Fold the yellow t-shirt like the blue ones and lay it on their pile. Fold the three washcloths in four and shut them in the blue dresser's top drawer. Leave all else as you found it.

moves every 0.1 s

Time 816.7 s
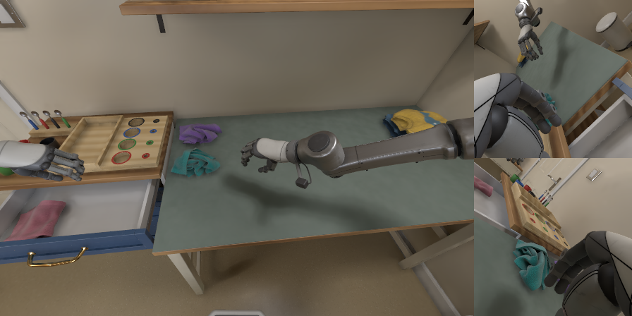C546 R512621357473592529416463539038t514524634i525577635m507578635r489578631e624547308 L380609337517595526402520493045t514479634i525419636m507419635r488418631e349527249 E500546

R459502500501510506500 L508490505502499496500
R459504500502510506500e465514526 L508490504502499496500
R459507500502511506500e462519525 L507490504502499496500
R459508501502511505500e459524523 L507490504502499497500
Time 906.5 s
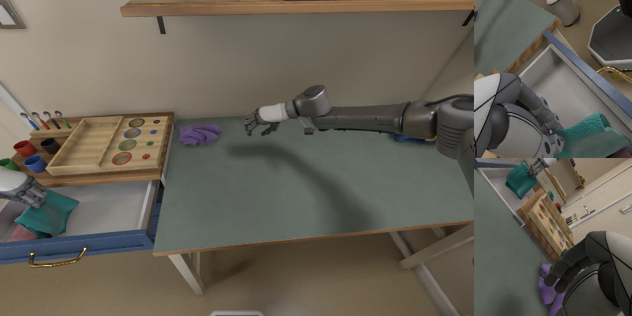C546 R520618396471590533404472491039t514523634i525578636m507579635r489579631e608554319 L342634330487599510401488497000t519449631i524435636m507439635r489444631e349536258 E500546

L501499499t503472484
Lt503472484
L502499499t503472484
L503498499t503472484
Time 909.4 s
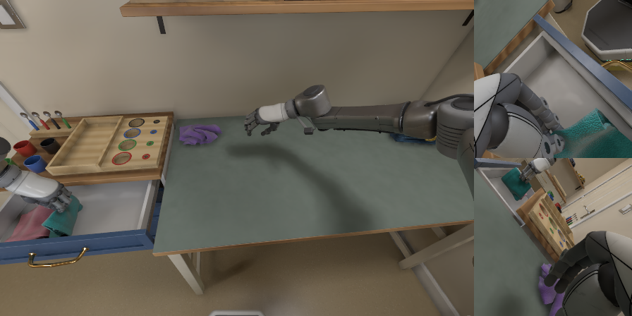C546 R520618396471590533404472491039t514523634i525578636m507579635r489579631e608554319 L353644332477597509403477497000t519450631i524435636m507439635r489444631e349538261 E500546

L512508500500500505500t503472484
L512509501500500504500t503472484
L512509501499499504500t503472484
L511509501499499504500t503472484
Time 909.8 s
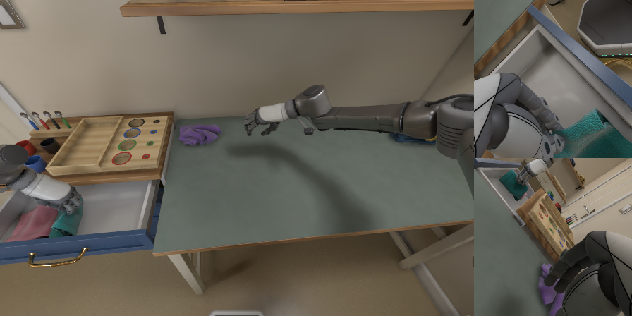C546 R520618396471590533404472491039t514523634i525578636m507579635r489579631e608554319 L358649333471595507404471496000t519450631i524435636m507439635r489444631e349539263 E500546

L511509501500500504500t503471484
L511509501500500504500t503471484
L511509501500500505500t503471484
L511510500499500505500t503471483r500501500
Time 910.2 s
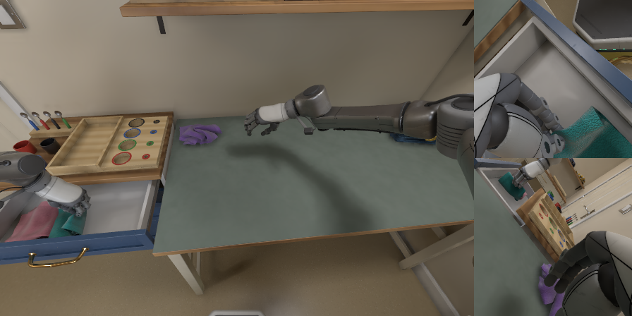C546 R519618396471590533404472491039t514523634i525578636m507579635r489579631e608554319 L362653334465593507406465496000t519450632i524435636m507439635r489444631e350541265 E500546

L511510500499500504500t503471483
L510510500500499504500t503471483
L510511499500499504500t503471483
L510511499500500505500t503471483
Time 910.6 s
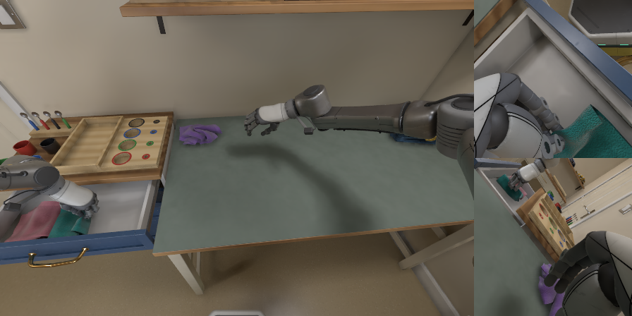C546 R519618396471590533404472491039t514523634i525578636m507579635r489579631e608554319 L366658334459591505409460496000t519450632i524435636m507439635r489445631e351544268 E500546

L509510500500500505500t503471483
L509511500499500505500t503471483
L509511500499500505500t503471483
L509511500499500506500t503471483e505508513
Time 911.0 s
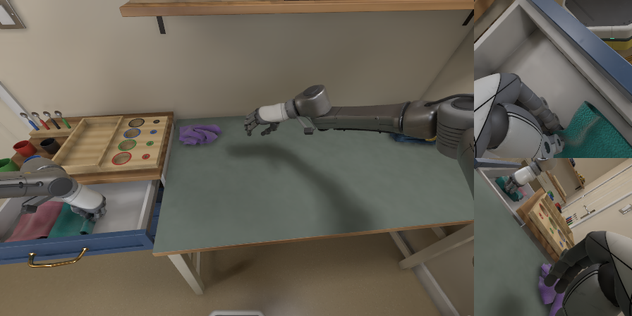C546 R519618396471590533404472491039t514523634i525578636m507579635r489579631e608554319 L369664334453588504412453496000t519450632i524435636m507439635r489445631e352547272 E500546

L508509500500500505500t503471483e505507513
Re498507501 L504504500t503471483
Lt503471483
Lt503471483
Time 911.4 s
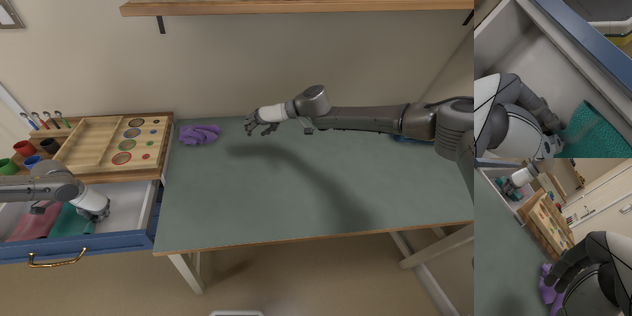C546 R519618396471590533404472491039t514523634i525578636m507579635r489579631e608555319 L370665334450586504413450496000t519450632i524435636m507439635r489445631e353549274 E500546

Lt503471483
L501499499t503471483
Lt503471484
L501497499t502479489i498522491m499508496r500498500
L501496499t500495498i500513496m500504498r500496500
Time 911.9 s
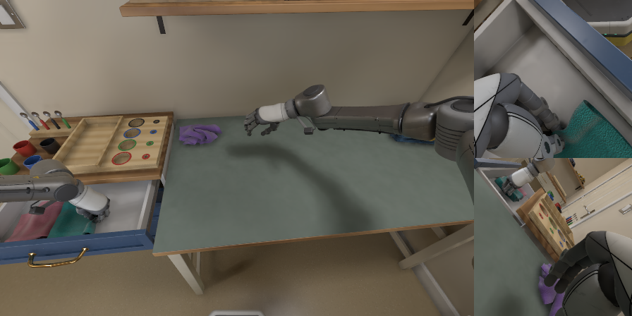C546 R519618396471590533404472491039t514523634i525578636m507579635r489579631e608555319 L370665334450586504413450496000t519450632i524434636m506439635r489444631e353549274 E500546

L501495499t498511502i501502499m500497500r500491500
L501495499t498511503i501504499m501499500r500495500
L501496499t497515503i500501499m500496500r500494500
L501497499t498513501i500495499m500494500r500493500
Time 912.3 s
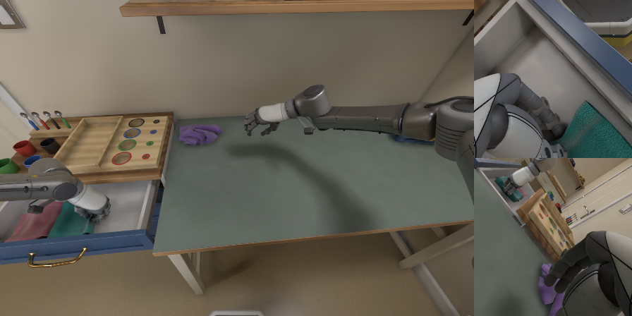C546 R519618396471590533404472491039t514523634i525578636m507579635r489579631e608555319 L370664334450586504413450496011t516464635i525437635m506436635r489436631e352548274 E500546

Lt498510500i500491500m500491500r500490500
Li500492500m500493500r500492500
hold
Lm500498500
hold
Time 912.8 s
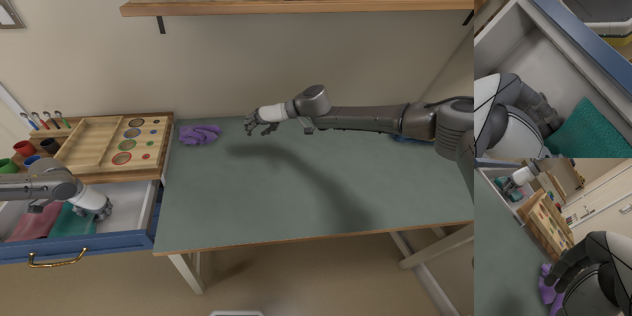C546 R519618396471590533404472491039t514523634i525578636m507579635r489579631e608555319 L370664334450586504413450496027t515471634i525428635m506427635r488427631e352548274 E500546

L502497500
L511490501t500501500i500499500m500499500r500499500
L522481501500500498500
L524472501501500495500t500502500i500498500m500498500r500498500
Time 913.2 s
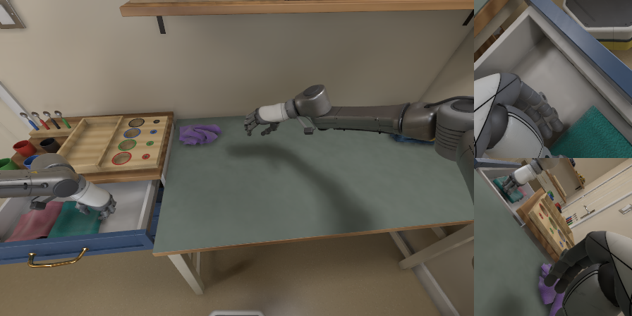C546 R519618396471590533404472491039t514523634i525578636m507579635r489579631e608555319 L376659335452587504412452496029t515472634i525427635m507426635r488426631e352546273 E500546

L519467500502500491500t500501500i500499500m500499500r500499500
L515464500503500489500t500502500i500498500m500499500r500499500
L514463501503500489500t500501500i500499500
L515466501503500490500t500502500i500499500m500499500r500499500
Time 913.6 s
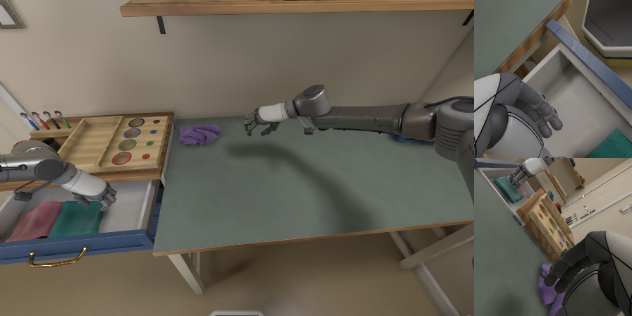C546 R519618396471590533404472491039t514523634i525578636m507579635r489579631e608555319 L383644336465593508406465495032t515474634i525425635m507425635r488425631e351538267 E500546

L517469503503499490500t500501500e500487494
L519471505503498491500i500499500m500499500r500499500e501488497
L521473507504497492500t500501500m500499500
L523474510505496492500
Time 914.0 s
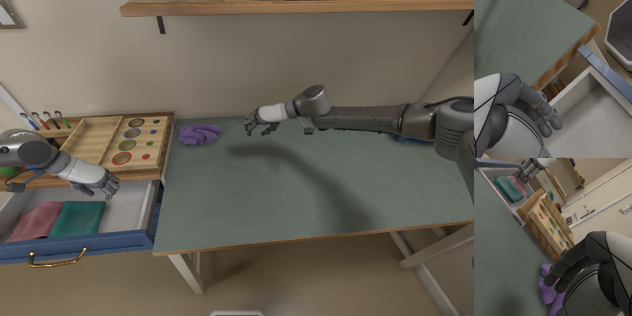C546 R519618396471590533404472491039t514523634i525578636m507579635r489579631e608555319 L392632339477596513403478490034t514475634i525424635m507424635r488424631e350533263 E500546

L525474513505496491500i500499500m500499500r500499500
L526474516504496491500
L527475518504496492500
L528477520505496492500
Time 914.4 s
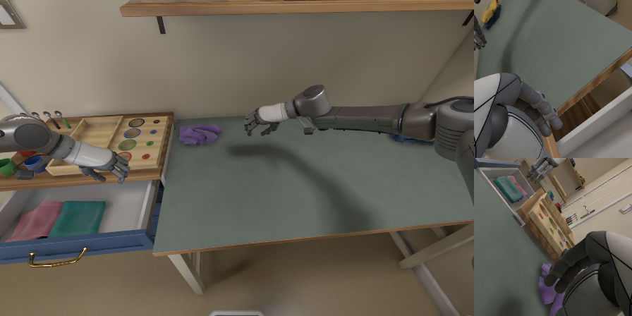C546 R519618396471590533404472491039t514523634i525578636m507579635r489579631e608555319 L403622346488598518402491483035t514475634i525423635m507423635r488423631e351531264 E500546

L528478521505497492500t500501500
L526480522505497492500
L527482523505496492500
L526485524505496492500
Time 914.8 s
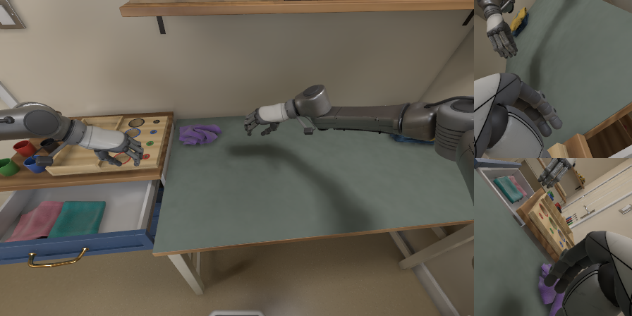C546 R519618396471590533404472491039t514523634i525578636m507579635r489579631e608555319 L415614356498597524403504478036t514476634i525423635m507423635r488423631e352532269 E500546

L525487525505496492500i500499500m500499500r500499500e506503518
L523490525506496491500
L522493525506497492500
L519497525505496493500
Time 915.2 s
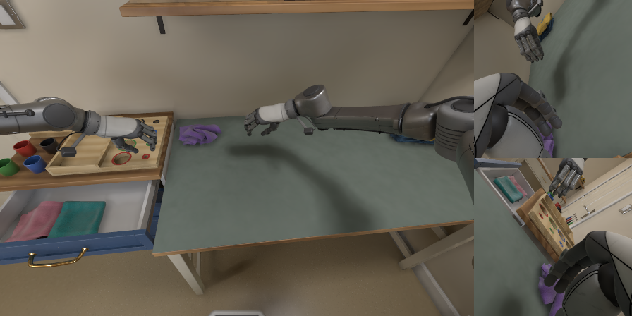C546 R519618396471590533404472491039t514523634i525578636m507579635r489579631e608555319 L425611368508595531405517473037t514476634i525422635m507422635r488422631e355534276 E500546

L519498526504495494500
L518499529504494495500
L517499531504494496500e514505527
L516499532504494496500
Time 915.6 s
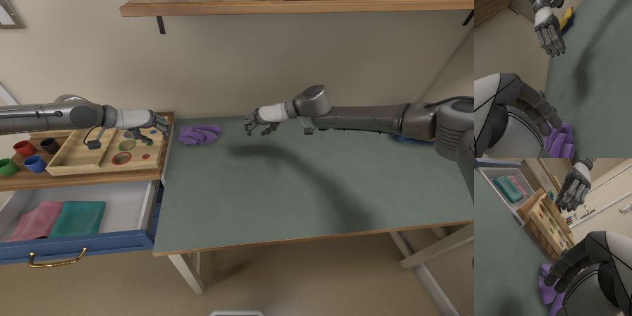C546 R519618396471590533404472491039t514523634i525578636m507579635r489579631e608555319 L432611381512592536409525466037t514476634i525422635m507422635r488422631e359537285 E500546

L515499531504494496500
L510500520503496498500
L504499507
hold
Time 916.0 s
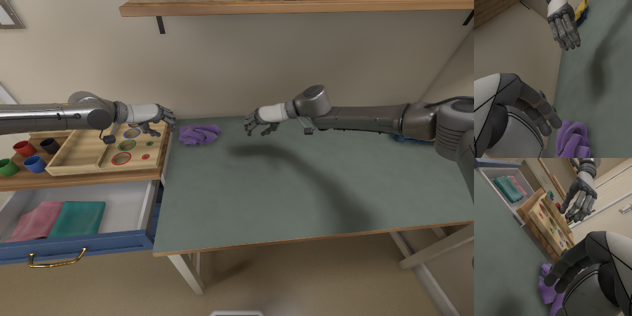C546 R519619396471590533404472491039t514523634i525578636m507579635r489579631e608555319 L435611389513591539412529463037t514476634i525422635m507422635r488422631e363538292 E500546

hold
hold
hold
B502500500
B510500500
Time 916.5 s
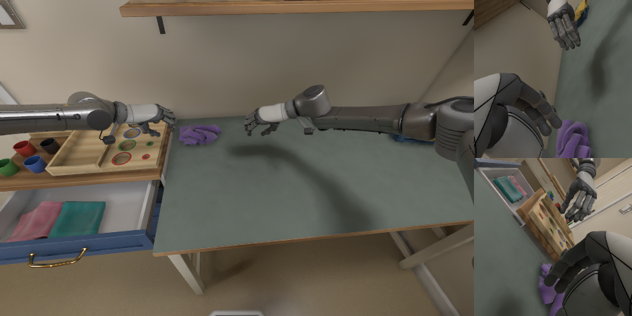C546 R519618396471590533404472491039t514523634i525578636m507579635r489579631e608555319 L435611389513591540412529463037t514476634i525422635m507422635r488422631e363538292 E500546

B521500500
B532500500
B540500500
B543500500
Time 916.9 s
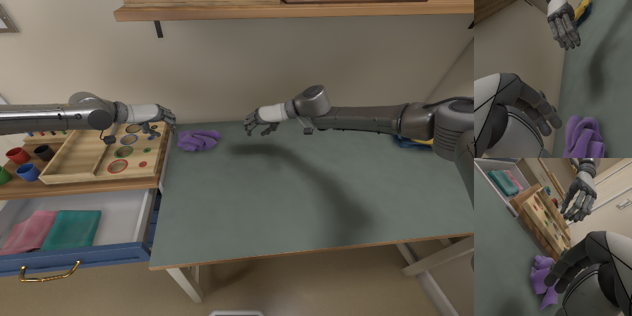C546 R519618397471590534404472491039t514523634i525578636m507579635r489579631e608556323 L435611390513591540412529463037t514476634i525422635m507422635r488422631e363539296 E500546

B542500500
B538500500
B531500500
B520500500
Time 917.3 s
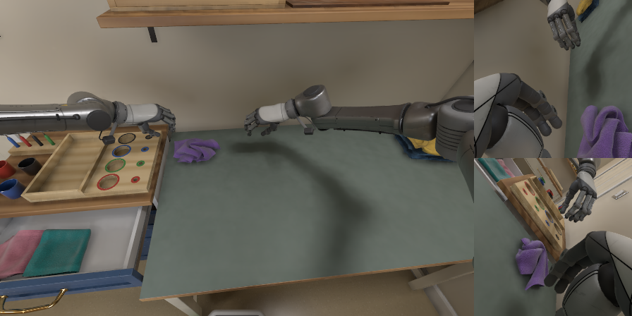C546 R519619395471590533404472491039t514523634i525578636m507579635r489579631e609555318 L435611388513591540412529463037t514476634i525422635m507422635r488422631e363538290 E500546

hold
hold
hold
hold
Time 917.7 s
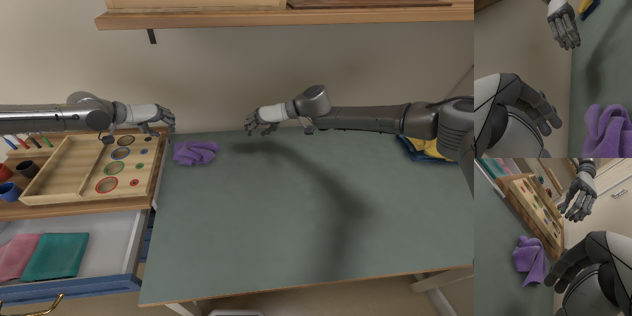C546 R519618396471589534404472490039t514523634i525578636m507579635r489579631e609555319 L435610389513591540412529463037t514476634i525422635m507422635r488422631e363538292 E500546

hold
hold
hold
hold
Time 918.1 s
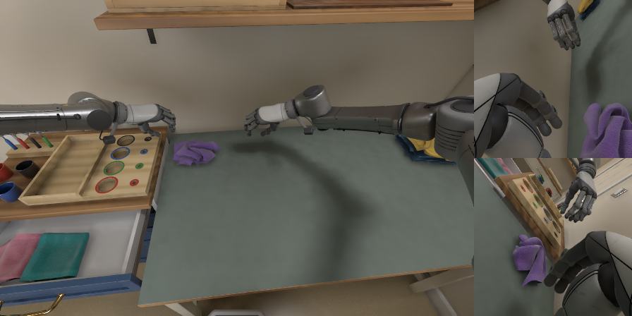C546 R519619396471590533404472491039t514523634i525578636m507579635r489579631e608555318 L435611389513591540412529463037t514476634i525422635m507422635r488422631e363538291 E500546

hold
hold
hold
R500504499e497507502 L501504499e502507503
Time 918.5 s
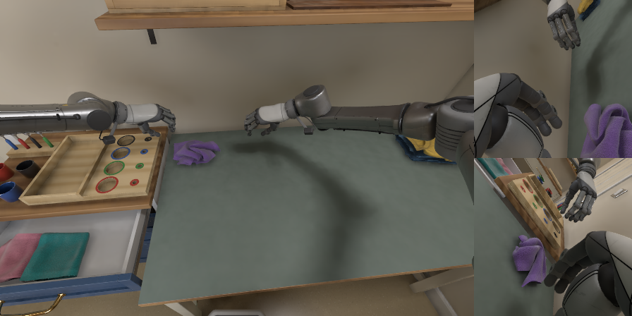C546 R519618396471590533404472491039t514523634i525578636m507579635r489579631e608555319 L435611389513591540412529463037t514476634i525422635m507422635r488422631e363538292 E500546

R501511499e497514501 L501511498e502514503
R501519499e497521501 L501518498e501521503
R500521499e496523502 L502521499e502522504
R500522498e497524501 L502522499e502523504
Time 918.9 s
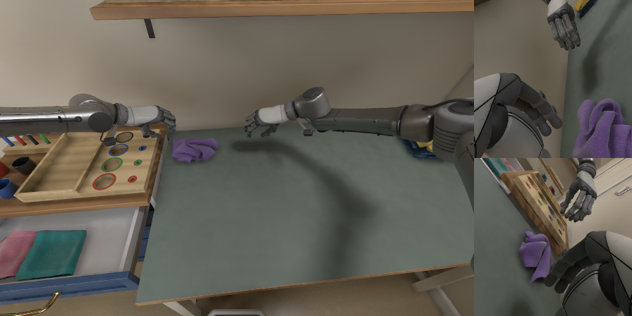C546 R519620396471590533404472491039t514523634i525578636m507579635r489579631e608557319 L435613389513591540412529463037t514476634i525422635m507422635r488422631e363539292 E500546

R501516499e498519501 L502516499e502519503
R501516499e498519501 L501516498e502520502
R501519499e497523502 L501519498e501523502
R501520499e497523501 L501519498e501523502
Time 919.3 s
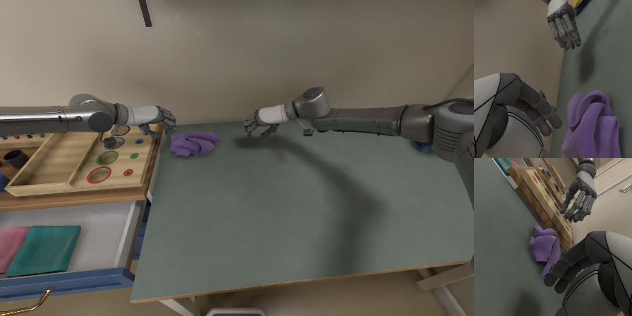C546 R519620396471590533404472491039t514523634i525578636m507579635r489579631e608556319 L435612389513591540412529463037t514476634i525422635m507422635r488422631e363539292 E500546

R500517499e497520501 L501517499e502520503
R500515498e498518501 L502515498e502519502
R500509498e498515501 L502509498e501517501
R501503499 Le500510500
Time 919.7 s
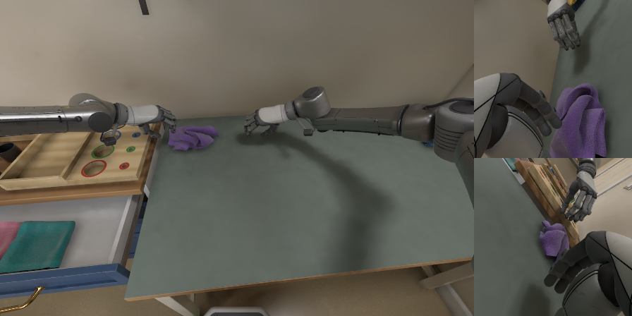C546 R519619396471590533404472491039t514523634i525578636m507579635r489579631e608556319 L435611389513591540412529463037t514476634i525422635m507422635r488422631e363539292 E500546

hold
hold
L501500499
hold
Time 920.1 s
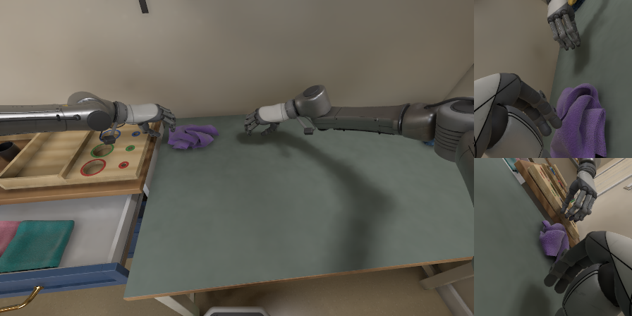C546 R519619396471590533404472491039t514523634i525578636m507579635r489579631e608556319 L435611389513591540412529463037t514476634i525422635m507422635r488422631e363539292 E500546

R497500500500500501500m500499500r500499500 L500500502500502501500t500498500i500503500m500503500r500503500
R489500503500499503500 L501501508500507503500t501493499m500502500
R482501505500498504500 L502502512500511505500t500498500i500501500m500501500r500501500
R480502506500498504500 L502503513499513505500i500501500m500501500r500501500
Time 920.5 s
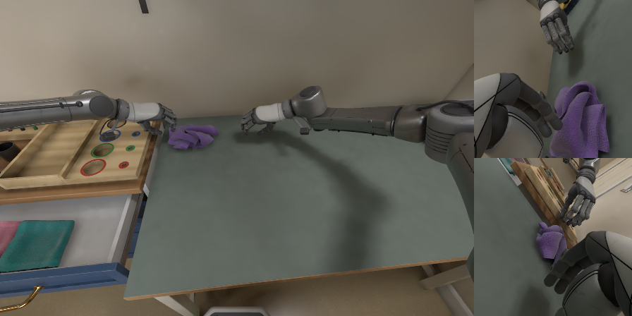C546 R515619398467589533406469489039t514523634i525578636m507578635r489578631e605559321 L435612392513591539408525471031t515471634i525425635m507424635r488424631e364544295 E500546

R481501506500498504500 L501502513499513505500
R481500505499498504500 L502501513500513505500
R481500505499498504500 L502501514500512505500
R481501506500498505500 L501501514500512505500e521508523
